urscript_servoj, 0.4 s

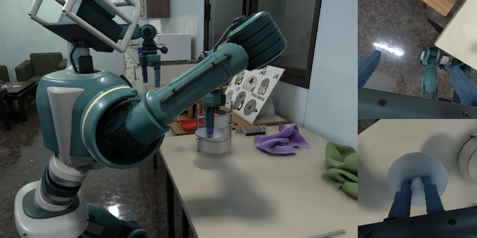R joints 134 33 -117 118 -58 75 104, 361 -114 153, 0 0 -100, 54 84 0, 20. L joints -14 126 33 111 127 -90 36, 366 312 234, 0 0 -100, 0 -100 0, 110. Torso joints 255. Base. Camera -135 -745 455, 49 81 -32, 85 -52 -1
servoj([2.3358, 0.5807, -2.0487, 2.0545, -1.0105, 1.3071, 1.8151]) # right
rq_move(208) # right
servoj([-0.2516, 2.1941, 0.5723, 1.9369, 2.2204, -1.5705, 0.6271]) # left
rq_move(0) # left
set_torso([0.255])
set_base([0.000, 0.000, 0.0000])

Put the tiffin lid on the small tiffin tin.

servoj([2.3937, 0.4858, -2.0358, 1.8389, -0.8847, 1.4039, 1.9733]) # right
rq_move(254) # right
servoj([-0.2508, 2.1946, 0.5731, 1.9354, 2.2218, -1.5721, 0.6264]) # left
set_base([0.000, 0.000, -0.0001])
